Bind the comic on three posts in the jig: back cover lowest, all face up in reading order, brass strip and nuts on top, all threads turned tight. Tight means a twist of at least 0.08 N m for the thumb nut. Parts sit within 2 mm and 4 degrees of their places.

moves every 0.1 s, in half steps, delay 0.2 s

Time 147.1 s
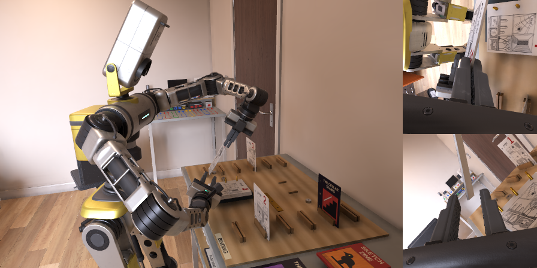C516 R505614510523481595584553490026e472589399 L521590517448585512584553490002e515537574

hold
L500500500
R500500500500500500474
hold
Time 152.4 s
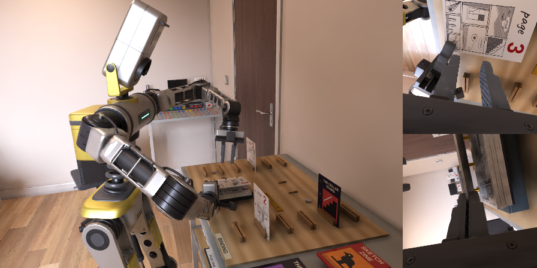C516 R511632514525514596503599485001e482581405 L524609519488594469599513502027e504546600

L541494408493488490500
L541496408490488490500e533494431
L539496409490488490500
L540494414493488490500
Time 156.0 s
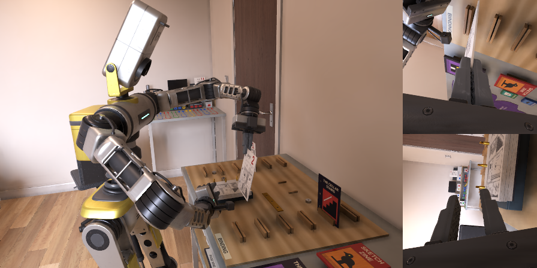C516 R508624502529501596537592487026e474580395 L535590499477584450595530508002e511546588

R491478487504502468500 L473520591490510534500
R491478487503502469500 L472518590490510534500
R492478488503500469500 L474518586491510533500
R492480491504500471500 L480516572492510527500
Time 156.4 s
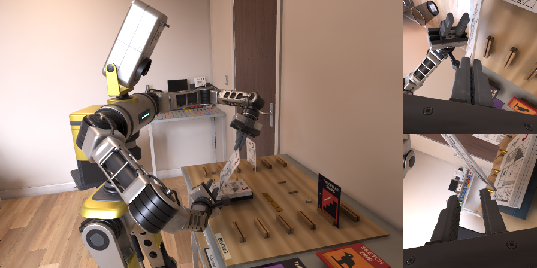C516 R506619499529492595558581489026e470581392 L529594519453570446584555498002e504554600

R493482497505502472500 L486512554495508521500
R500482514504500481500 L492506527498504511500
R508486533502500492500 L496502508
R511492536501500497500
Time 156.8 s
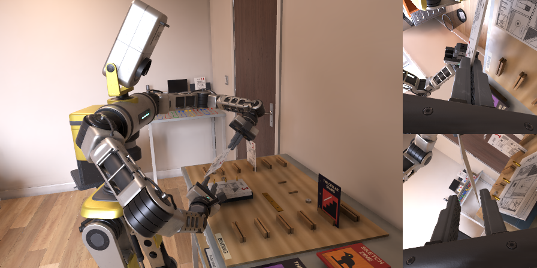C516 R505616499527484595572569491026e469582392 L526596530440560446574566491002e501557603

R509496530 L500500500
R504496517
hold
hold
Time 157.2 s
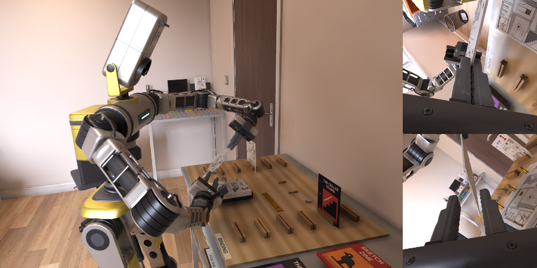C516 R507614506526483595574567491026e472585396 L525596531440559446574567491002e501557603

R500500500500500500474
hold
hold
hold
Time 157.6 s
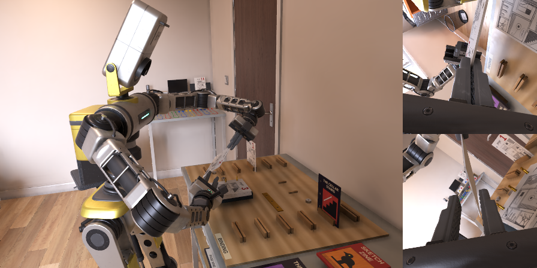C516 R507613506526483595574567491000e472585396 L525596531440559446574567491002e501557603

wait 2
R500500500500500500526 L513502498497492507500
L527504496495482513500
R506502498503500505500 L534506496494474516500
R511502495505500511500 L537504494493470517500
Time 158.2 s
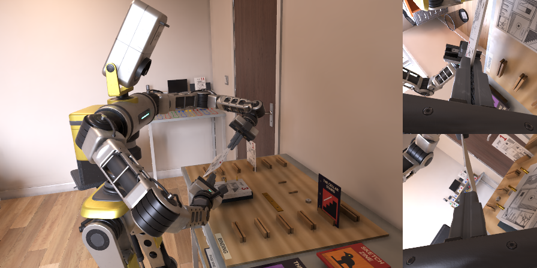C516 R507613506526483595574567491024e472585396 L527597531440557443572569493002e501558603

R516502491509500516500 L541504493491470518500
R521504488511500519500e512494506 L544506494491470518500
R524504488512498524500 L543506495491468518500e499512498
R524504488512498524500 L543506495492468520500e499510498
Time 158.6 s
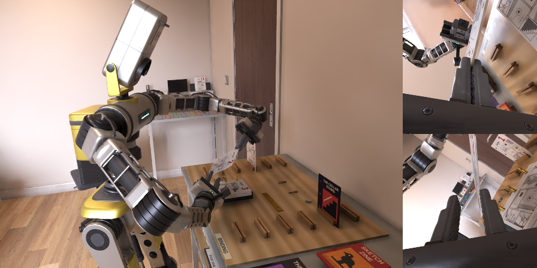C516 R510614505528481594567574495026e473584397 L536598529448545428562578504002e502562602

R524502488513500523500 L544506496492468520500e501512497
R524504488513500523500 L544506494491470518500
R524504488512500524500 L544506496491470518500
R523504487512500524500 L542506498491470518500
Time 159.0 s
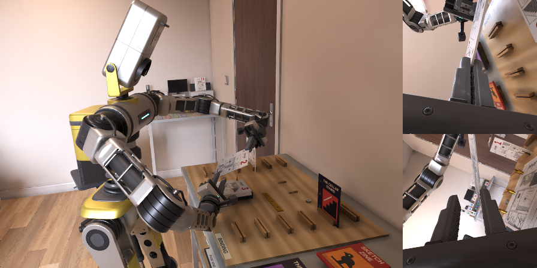C516 R515615502531477592553585503026e475584399 L546599528461533414548587512002e502565601

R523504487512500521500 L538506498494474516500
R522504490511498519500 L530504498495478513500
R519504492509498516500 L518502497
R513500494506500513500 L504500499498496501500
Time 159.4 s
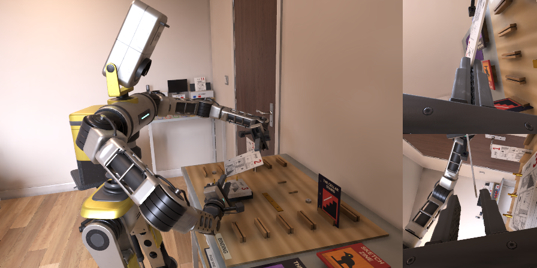C516 R520616499535475590538592511026e476584400 L554600527476524406533593515002e501568601

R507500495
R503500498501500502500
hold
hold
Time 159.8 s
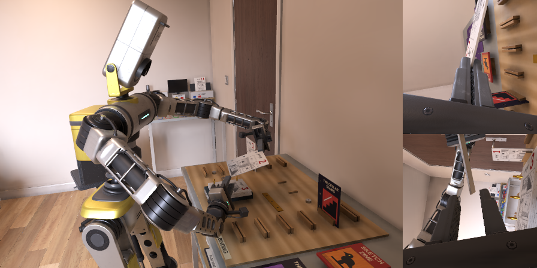C516 R522616498536474590531594515026e476584400 L556600527479522405531594515002e501568601

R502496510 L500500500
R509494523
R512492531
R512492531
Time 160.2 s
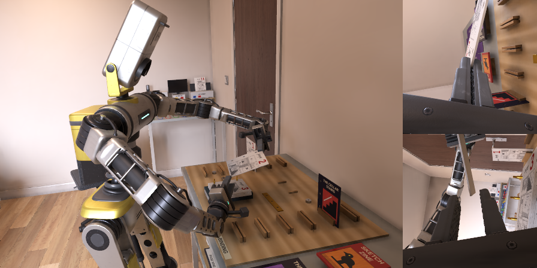C516 R523616499536474590531594515026e477584401 L556600527479522405531594515002e501568601

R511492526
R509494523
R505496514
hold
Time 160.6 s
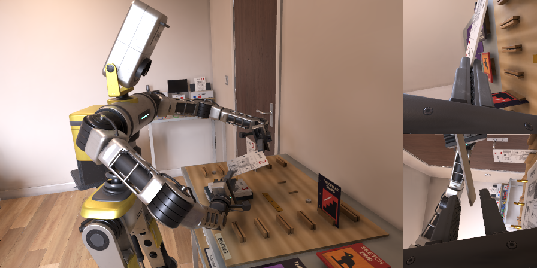C516 R526614506536474590531594515026e480585405 L556600527479522405531594515002e501568601

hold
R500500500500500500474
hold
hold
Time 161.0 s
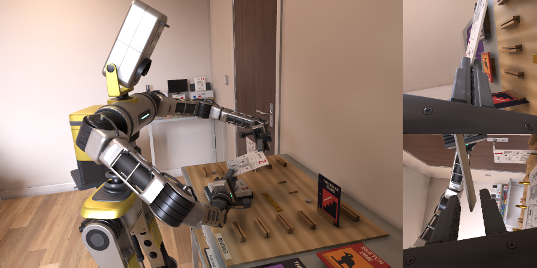C516 R526613507536474590531594515023e480586406 L556600527479522405531594515002e501568601

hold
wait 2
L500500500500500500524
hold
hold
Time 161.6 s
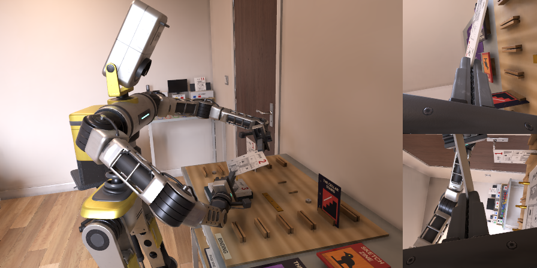C516 R526613507536474590531594515001e480586406 L556600527479522405531594515003e501568601

hold
L502498510
L507494527
L508490543502500499500
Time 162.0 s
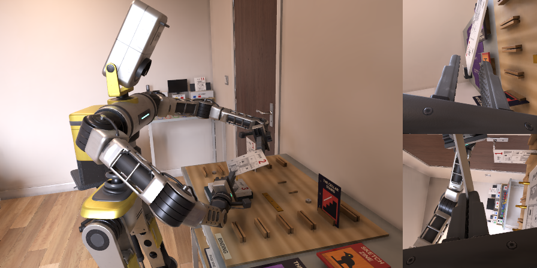C516 R526613507536474590531594515001e480586406 L556600527479522405531594515026e501568601

L508490550503502498500
L498498543507506493500
L483510524514514485500
R496502501497500502500 L472518512520518479500
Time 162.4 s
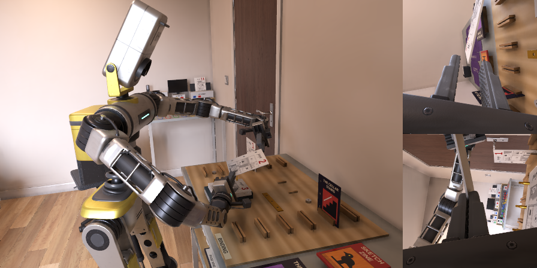C516 R526613507536474590531594515001e480585406 L557599537479524405532593516026e500567602

R486508505491496508500 L471520511523518477500
R476514512485494513500 L471522511523518477500
R470518516480492516500 L471522511523520477500
R465520517478490518500e508472490 L470522509524520478500
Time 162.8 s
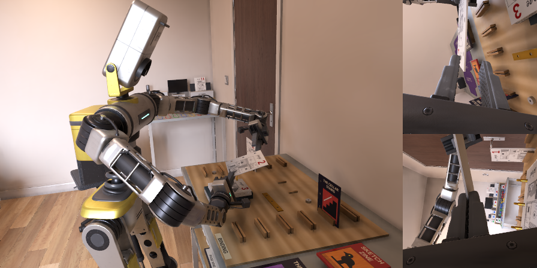C516 R525614508536478591528595512001e480585405 L552602540473539412547585524026e499564604

R463522516478488520500 L471520511523520477500
R463524516476490522500 L471522511523520477500
R464524515476490519500 L472520512523518477500
R472524512483492514500 L472520512523518477500
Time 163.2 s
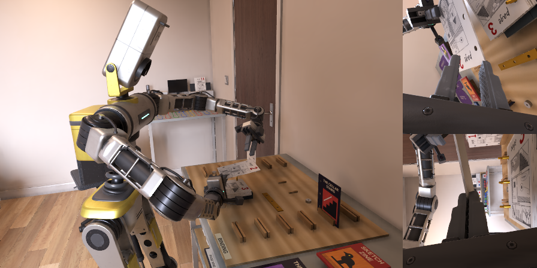C516 R516619512530500595512599496001e481578402 L545607542469561427567569529026e496559609

R483528507490494510500 L474520511523520477500
R492524503 L474520511523520477500e491478511
L475518513523518477500e486482512
R498502501 L473518514523518477500e488490511
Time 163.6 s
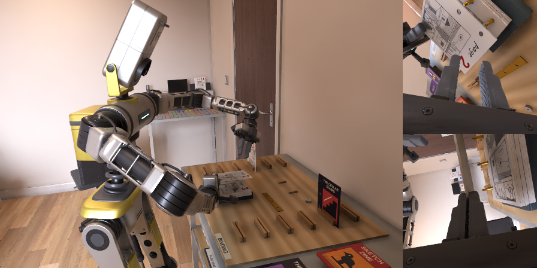C516 R511625514524514596503599485001e483578403 L539612545472578444582550529026e492556612

L472520512524518478500
L476518512522518480500
L481514511519516482500
L486510507513512486500
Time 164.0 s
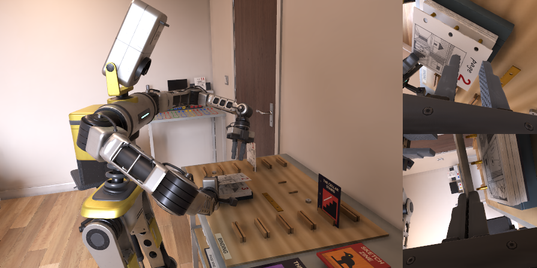C516 R511626514524514596503599485001e483578404 L534616547479589460591532525026e490554614

hold
hold
hold
R499506498 L510492515502500499500
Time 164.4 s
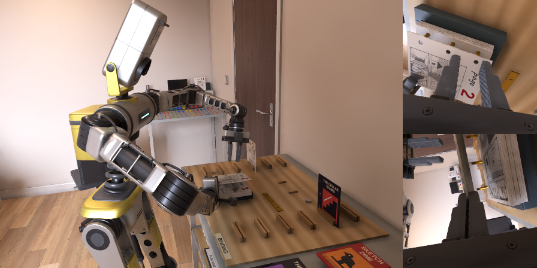C516 R511626514524514596503599485001e483578403 L531618549486595471596520519026e488553615

R498514497 L523482533502500496500
R499518498498498501500 L538472551502500492500
R500518500 L550466565500500490500
R500518500 L557468575502500489500
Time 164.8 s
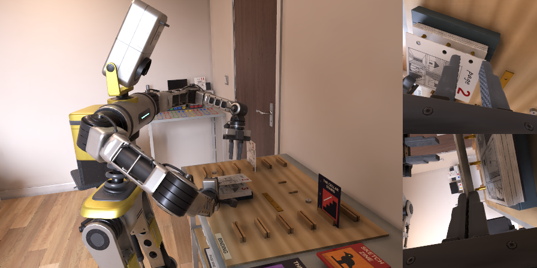C516 R511627513524514596503599485001e482578404 L533616552487595471596519519026e487553616

R500518500499500498500 L559472578502500489500
R500512500 L560480580502500489500
L561486582504500488500
L557494579505500489500
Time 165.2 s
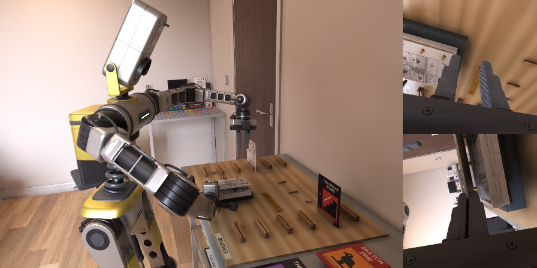C516 R511631513523515596503599484001e483579405 L547608570496596472598510519026e485551618

L553498573503500491500
Re500502500 L543502555502500492500e512494492
L528502537503500493500
L514500517
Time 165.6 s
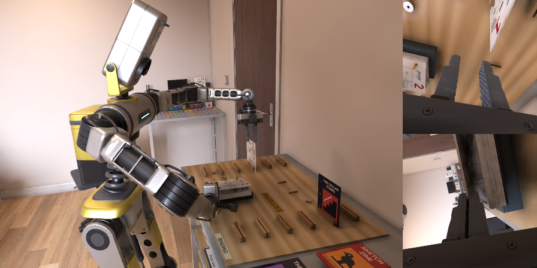C516 R511632513523515596503599484001e483580405 L559607587503596474598502519026e487551616

hold
L500502500
hold
L500500500
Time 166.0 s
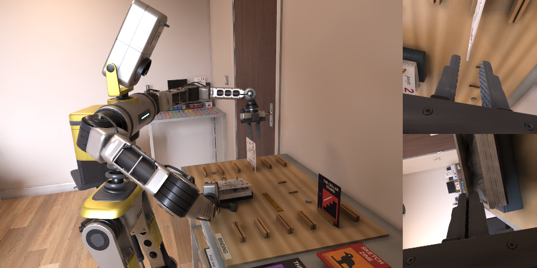C516 R511632513523515596503599484001e483580405 L562607590505597475598500519026e488550616

hold
R500500500500500500513 L500506500499500498500
L498518501
L497530499501500497500
L497536499
L498532501501500497500
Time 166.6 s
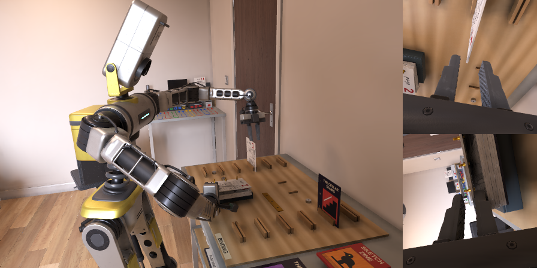C516 R511632513523515596503599484014e483580405 L561610590506597475598499519026e487552616

L498526501
L500516500
hold
hold
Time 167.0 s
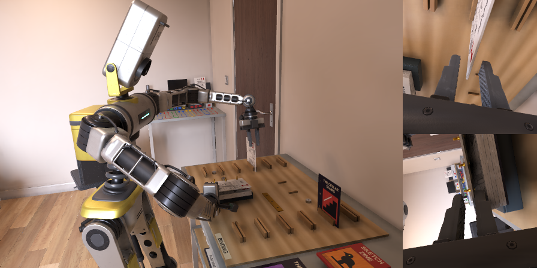C516 R511632513523515596503599484014e483580405 L561616590507597475598498519026e487553617

L500500500500500500474
hold
hold
hold
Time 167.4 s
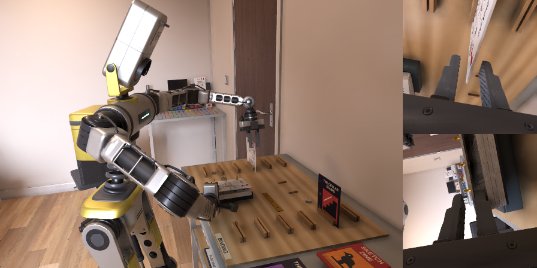C516 R511632513523515596503599484014e483580405 L561617590507597475598498519008e487553617

R501498497 L500496500
R501496484 L500480500
R499494471 L498462497
R497490468502500492500 L487454475497502507500
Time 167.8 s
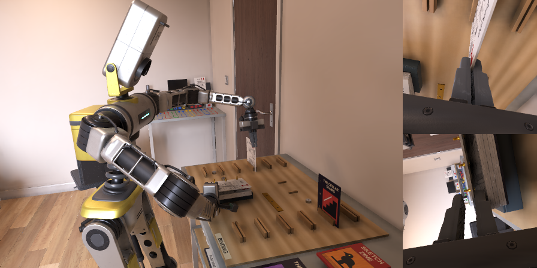C516 R511631513523515596503599484014e483579404 L561616590507597475598498519001e487553617

R495484472502502482500 L475456449496504515500
R492480481503502473500 L465466425495506521500
R492480491504502471512 L457476410493508525500
R491480497504500471500 L454482405491508528500
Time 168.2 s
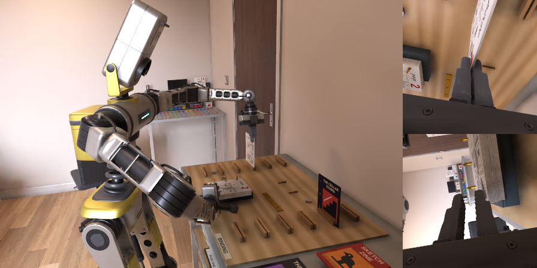C516 R510629506525512596512598485014e479578399 L557607583500596473598505517001e488551616

R492478498504502468500e490506492 L454484405491508528500e531492474
R489480498504502468500e484514491 L454484405492508527500e531492471
R489480498504502468500 L455482407492508527500e532494468
R491480497504502471500 L454482405491508528500
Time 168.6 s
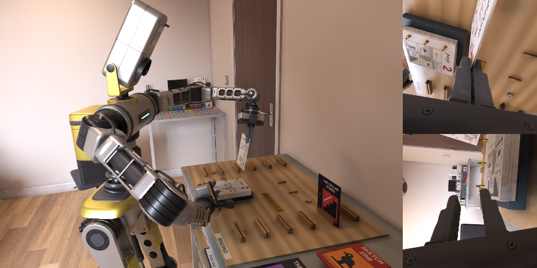C516 R508624506528502596535593487026e475581397 L547603562479592468596526510001e495549610

R491478497504500471500 L455480407491508526500
R488478496504500468500 L455480407491508526500
R489480498504502468500 L455480407491508526500
R490480500504502471500 L455480407492508527500
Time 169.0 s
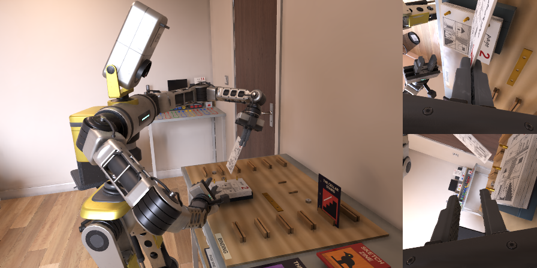C516 R506620505528494596553584489026e472583395 L538599544461585465590543503001e500549604

R493480507503500473500e499504506 L457480410492508527500
R499484523503500483500e507508517 L463482421492506523500
R506490537502500492500e514514524 L471486437493504517500
R509492538e514514524 L483492465495502511500
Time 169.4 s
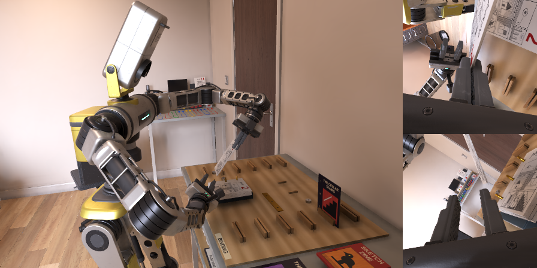C516 R504615506527484595572569491026e471586396 L527594521440571463578562494001e509551591

R509494530 L495498489
R504498517
hold
hold
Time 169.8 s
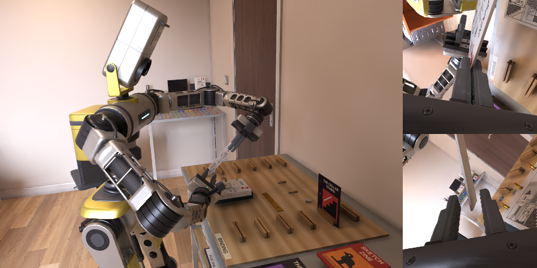C516 R505614513526483595574567492026e474588400 L524593515435566462574567491001e511552589

R500500500500500500474
hold
hold
R500498500
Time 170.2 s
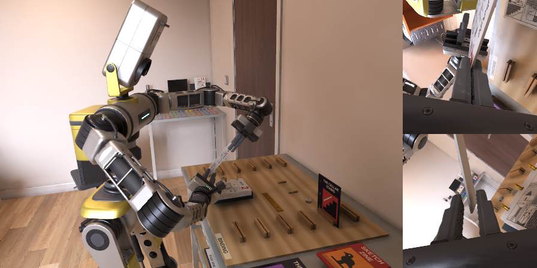C516 R505614513526483595574567491003e473588400 L524593515436566462574567491001e511552589

hold
hold
L500500500500500500525
hold
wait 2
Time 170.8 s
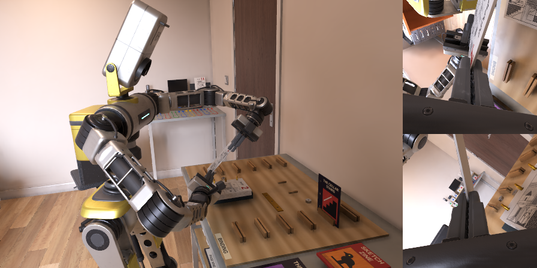C516 R505614513526483595574567491001e474588400 L525593515435566462574567491016e511552589

hold
L507494503
L512488506
L517482510
R500502500 L522478514
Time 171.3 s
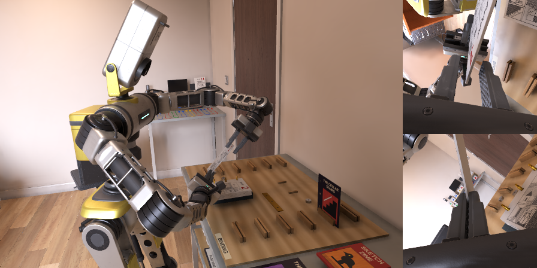C516 R505613513526483595574567491001e474588400 L525592515435566462574567491026e511552589

R503504501500500510500 L528476522501500497500
R506508501498500521500 L526480531504502495500
R507510500496500529500 L515502539506502491500
R508512502497498534500 L501526543505502487500
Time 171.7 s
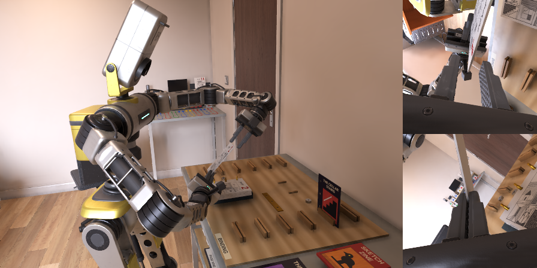C516 R506614513527485595570571491001e474588400 L530587519436567462575566491026e511549588

R508514502496498537500 L491538547506504484500
R508514502496498537500 L490540546507504483500
R507514500496498537500 L492538545509502484500
R508512502496498537500 L492538545509502484500
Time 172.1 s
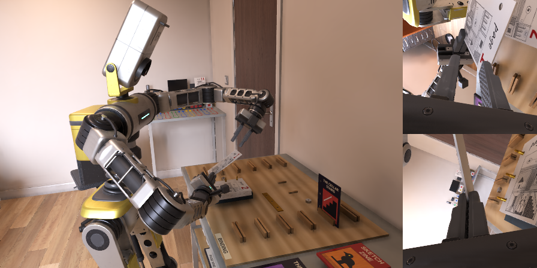C516 R508617514529495596550586489001e475585400 L531593529443575467581558492026e507550596

R508512502495498535500 L490538546507504485500
R508514502495498535500 L491536543507504485500
R507516500497500534500 L492532537507502485500
R507516500497500531500 L494526531505502489500
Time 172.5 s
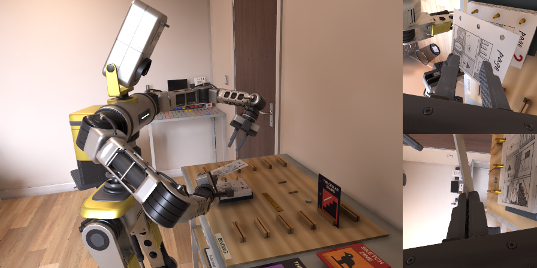C516 R509619514527505596527595487001e478582400 L529600538451582472586550494026e503551602

R504522499499498523500 L495520525504502492500
R503526501499498513500 L496516519503502493500
R502518499 L498508511502502496500
hold
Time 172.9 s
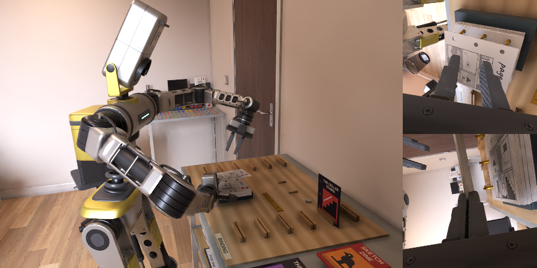C516 R511624514524513596504599485001e482578403 L527606545458588476591542494026e497552608

R500500500 L500500500
hold
hold
R501506502
R499514503500502500500
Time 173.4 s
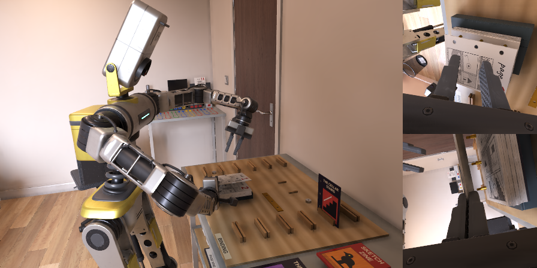C516 R511626514524514596503599485001e482578403 L527607546459588477591541494026e497552608

R499516503e503506508
R500516500e506502508
R502516499497500499500
R500516500
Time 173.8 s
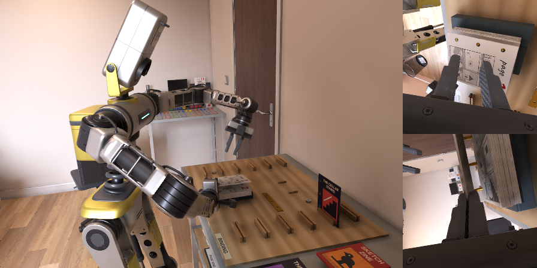C516 R511628514525514596503599485001e483579405 L527607546459588477591541494026e497552608

R500510500
hold
hold
R500500500500500500512 L528500498497492495500
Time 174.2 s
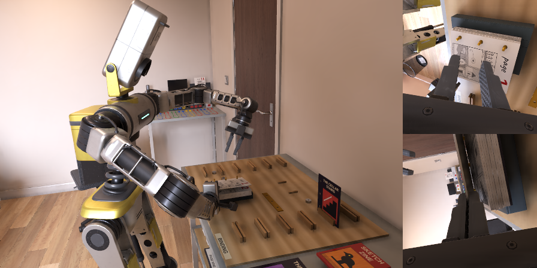C516 R511631514525515596503599484001e483580405 L527607546459588477591541494026e497552608

L560502495494484487500e509496492
L583502494491480484500e511496485
R501500497 L596502494491476480500e516500484
R501496480 L602500493490474478500e516502481
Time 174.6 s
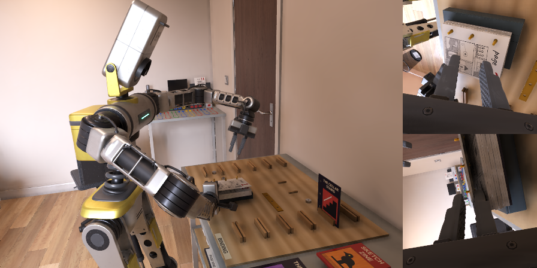C516 R511631514524515596503599484013e483580405 L536607545466590471594535500026e499551606

R501492463501500497500 L603500494490474478500
R497488461502502489500 L603500494491474480500
R495484465505506479500 L605500493490474478500
R492482474507508471500 L606500495490474478500
